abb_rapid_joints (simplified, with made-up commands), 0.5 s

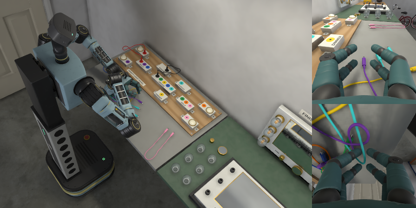R joints 26 40 -59 136 -128 89 72, 279 -40 46, -2 34 -94, -100 -6 0, 8, tips 19 -12 131, 19 13 131, -19 12 131, -19 -12 131. L joints 70 23 -112 94 66 12 91, 420 -150 68, 16 -95 -26, -99 -16 0, 26, tips 19 21 131, 19 -21 131, -19 -22 131, -19 21 131. Torso joints 686. Base. Camera -333 -1087 1500, 44 44 -79, 77 -64 7
T_ROB_R: MoveAbsJ [26.2,40.3,-58.5,135.9,-128.2,88.7,72.3], v10, fine, tool0;
T_ROB_R: g_MoveTo 8.4;
T_ROB_R: Set_thumb [18.5,-11.9,131.2];
T_ROB_R: Set_index [18.6,12.6,131.0];
T_ROB_R: Set_middle [-18.6,12.3,131.0];
T_ROB_R: Set_ring [-18.6,-12.3,131.1];
T_ROB_L: MoveAbsJ [70.3,22.8,-112.3,94.0,66.3,11.8,90.9], v10, fine, tool0;
T_ROB_L: g_MoveTo 26.2;
T_ROB_L: Set_thumb [18.5,21.3,131.2];
T_ROB_L: Set_index [18.6,-21.1,131.1];
T_ROB_L: Set_middle [-18.6,-21.6,131.0];
T_ROB_L: Set_ring [-18.6,21.0,130.9];
Set_torso [686.1];
Set_base [0.0,0.0,0.0];

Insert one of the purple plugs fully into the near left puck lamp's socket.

T_ROB_R: g_MoveTo 0.0;
T_ROB_R: Set_thumb [18.5,-1.9,131.3];
T_ROB_R: Set_index [18.6,3.5,131.1];
T_ROB_R: Set_middle [-18.6,3.2,131.1];
T_ROB_R: Set_ring [-18.6,-3.2,131.1];
T_ROB_L: g_MoveTo 26.1;
T_ROB_L: Set_thumb [18.5,20.9,131.2];
T_ROB_L: Set_index [18.6,-20.6,131.0];
T_ROB_L: Set_middle [-18.6,-22.4,131.4];
T_ROB_L: Set_ring [-18.6,21.1,130.9];
